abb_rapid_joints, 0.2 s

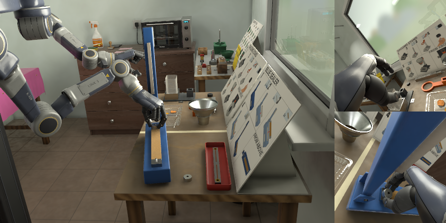R joints -61 32 27 77 -43 -82 51, 495 55 83, 0 0 -100, 95 -32 0, 20, tips 14 29 124, 24 64 125, 6 64 125, -10 40 62, -21 39 55. L joints 95 84 -133 121 -46 -53 124, 460 379 219, 68 17 -71, -69 -18 -70, 47, tips 15 -16 124, 23 -77 126, 6 -78 126, -10 -40 66, -22 -39 59. Torso joints 635. Base. Camera 511 -1008 554, 3 93 -37, 100 -6 -7
T_ROB_R: MoveAbsJ [-61.1,32.0,26.9,77.0,-43.3,-81.7,50.8], vmax, fine, tool0;
T_ROB_R: g_MoveTo 20.0;
T_ROB_R: Set_thumb [14.0,29.0,124.2];
T_ROB_R: Set_index [23.7,64.1,125.2];
T_ROB_R: Set_middle [6.2,63.8,125.4];
T_ROB_R: Set_ring [-9.7,40.0,62.0];
T_ROB_R: Set_little [-20.8,39.1,55.4];
T_ROB_L: MoveAbsJ [95.4,83.9,-132.9,121.1,-45.9,-53.0,123.8], vmax, fine, tool0;
T_ROB_L: g_MoveTo 46.5;
T_ROB_L: Set_thumb [14.7,-16.1,124.4];
T_ROB_L: Set_index [23.4,-77.3,125.7];
T_ROB_L: Set_middle [6.1,-77.9,125.8];
T_ROB_L: Set_ring [-10.2,-40.3,66.1];
T_ROB_L: Set_little [-21.7,-38.9,59.1];
Set_torso [634.9];
Set_base [0.0,0.0,0.0];

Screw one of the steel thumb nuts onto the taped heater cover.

T_ROB_R: MoveAbsJ [-57.9,28.0,26.1,82.6,-31.3,-76.0,30.6], vmax, fine, tool0;
T_ROB_R: g_MoveTo 24.3;
T_ROB_R: Set_thumb [14.3,27.9,124.0];
T_ROB_R: Set_index [23.6,67.6,125.1];
T_ROB_R: Set_middle [6.2,66.8,125.3];
T_ROB_R: Set_ring [-9.8,40.2,63.2];
T_ROB_R: Set_little [-20.7,39.3,56.4];
T_ROB_L: MoveAbsJ [95.3,83.9,-133.0,121.2,-45.9,-53.1,123.7], vmax, fine, tool0;
T_ROB_L: g_MoveTo 46.4;
T_ROB_L: Set_index [23.4,-77.7,125.7];
T_ROB_L: Set_middle [6.1,-77.2,125.1];
T_ROB_L: Set_ring [-10.2,-40.4,66.3];
T_ROB_L: Set_little [-21.2,-39.2,59.2];
Set_base [-0.2,-0.1,0.0];
